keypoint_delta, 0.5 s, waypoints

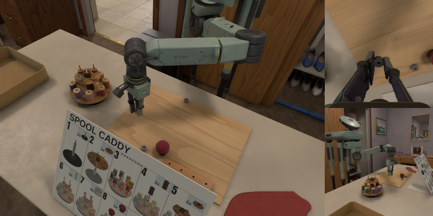R -62 623 562, -1 100 -1, 63 0 -78, 18. Base. Camera 709, 4 73 68, 100 -5 0

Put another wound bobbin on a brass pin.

R373428637513500499488500502
